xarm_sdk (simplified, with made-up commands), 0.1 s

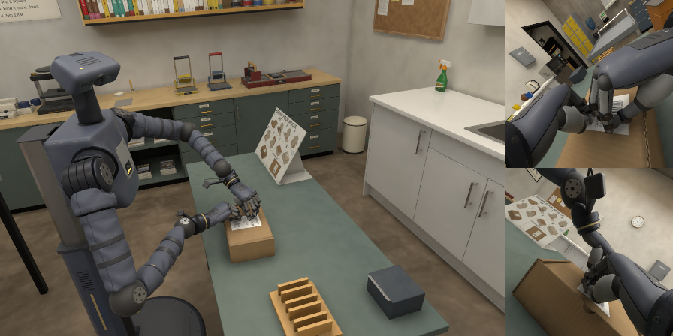R 461 -8 895, 64 31 -70, 63 31 71, 0, tips 14 43 122, 22 52 126, 4 50 125, -12 51 122, -28 53 109. L 517 -21 895, 19 -30 -93, -48 80 -36, 0, tips 12 -46 121, 21 -51 126, 4 -53 125, -13 -51 121, -27 -53 109. Base. Camera 395 -1054 1664, 12 87 -47, 98 -17 -6
right.set_servo_cartesian([460.9, -8.0, 895.3, 134.7, 0.3, 116.0])
right.set_gripper_position(0)
right.move_thumb(14.4, 42.9, 121.9)
right.move_index(22.1, 51.5, 125.6)
right.move_middle(4.4, 49.6, 125.2)
right.move_ring(-12.2, 51.0, 121.9)
right.move_little(-27.8, 52.9, 109.2)
left.set_servo_cartesian([516.6, -21.1, 895.0, -158.9, 0.5, -148.9])
left.set_gripper_position(0)
left.move_thumb(12.2, -46.4, 121.3)
left.move_index(20.8, -50.8, 125.8)
left.move_middle(3.8, -53.0, 125.3)
left.move_ring(-12.7, -50.8, 121.1)
left.move_little(-27.3, -52.9, 109.3)
base.move(0.0, 0.0, 0.0)

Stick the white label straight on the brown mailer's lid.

right.set_servo_cartesian([451.0, -8.7, 893.2, 134.8, 0.2, 116.0])
right.set_gripper_position(3)
right.move_thumb(14.4, 42.9, 122.9)
right.move_index(21.8, 49.4, 124.9)
right.move_middle(4.4, 49.1, 125.0)
right.move_ring(-12.2, 51.4, 121.9)
right.move_little(-27.7, 53.4, 109.2)
left.set_servo_cartesian([516.6, -19.5, 880.3, -160.0, 0.0, -148.8])
left.move_thumb(15.6, -46.8, 121.7)
left.move_index(20.2, -46.1, 124.2)
left.move_middle(3.6, -49.0, 124.5)
left.move_little(-27.4, -53.0, 109.3)
